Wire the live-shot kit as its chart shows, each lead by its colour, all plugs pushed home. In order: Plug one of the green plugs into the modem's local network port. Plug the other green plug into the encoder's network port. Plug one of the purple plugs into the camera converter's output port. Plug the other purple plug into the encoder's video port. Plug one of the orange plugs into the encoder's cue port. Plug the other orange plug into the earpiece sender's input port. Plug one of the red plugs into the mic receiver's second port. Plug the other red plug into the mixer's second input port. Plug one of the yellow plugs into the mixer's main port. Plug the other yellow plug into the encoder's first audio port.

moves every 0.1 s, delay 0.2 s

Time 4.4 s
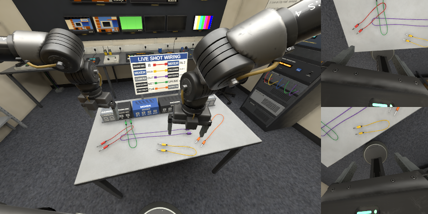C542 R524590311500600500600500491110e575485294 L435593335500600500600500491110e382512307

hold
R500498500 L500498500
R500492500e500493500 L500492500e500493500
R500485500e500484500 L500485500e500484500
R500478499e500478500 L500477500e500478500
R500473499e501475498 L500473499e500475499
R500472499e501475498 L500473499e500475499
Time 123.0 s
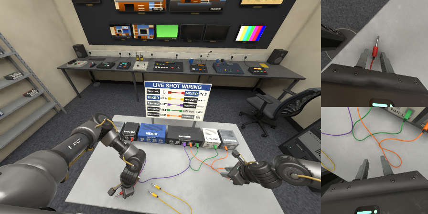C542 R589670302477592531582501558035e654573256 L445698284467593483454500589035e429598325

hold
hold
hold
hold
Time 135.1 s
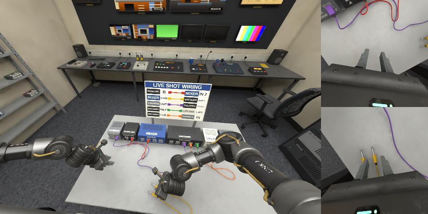C542 R496689290468594516544500590035e574607308 L425670317527593526571499429032e352577280

R500517499494497487500
R501518499495498490500
R501517499
R502512500e497503498
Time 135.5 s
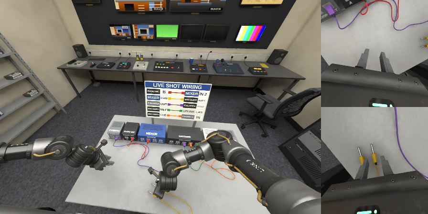C542 R496695289483598507541500591035e563607308 L425670317527593526571499429032e353577280

R501508500
hold
R499501499500500500465
hold
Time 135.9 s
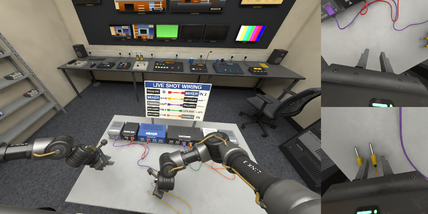C542 R496699289484599506540501591035e561608308 L425670317527593526571499429032e352577280

hold
hold
hold
R501500501
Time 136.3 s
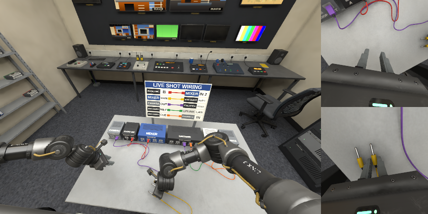C542 R496699289484599507540500591013e561608308 L425670317527593526571499429032e352577280

R500498501
R500491501500501500500
R500481502500502500500
R501469508500507500500
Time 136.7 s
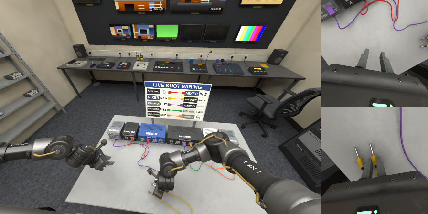C542 R496697289484598507541500591013e561608308 L425670317527593526571499429032e352577280

R501462516500513500500
R501464528500523500500e496475514
R501472538500532499500e493471515
R501483544500536499500e491472513
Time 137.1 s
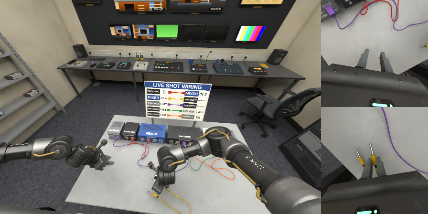C542 R496684296485598510557501582013e561600313 L425670317527593526571499429032e352577280

R501490545500537500500e494480509
R501494545500537500500
R501496545500537500500
R502501549500536500500
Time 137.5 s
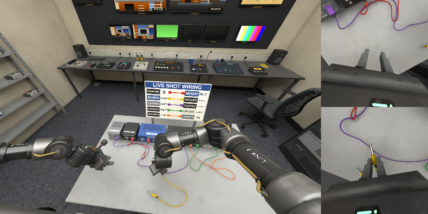C542 R497679313492599515590500544013e558592316 L425670317527593526571499429032e353577280

R502507553501534500500
R502513550501526500500
R502516542501517500500
R503516531501509500500
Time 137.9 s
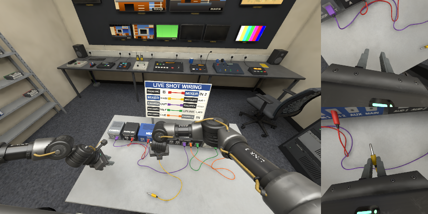C542 R497681334500599516600500499013e554592316 L425670317527593526571499429032e352577280

R502513520
R501507510
hold
R500500500500500500500
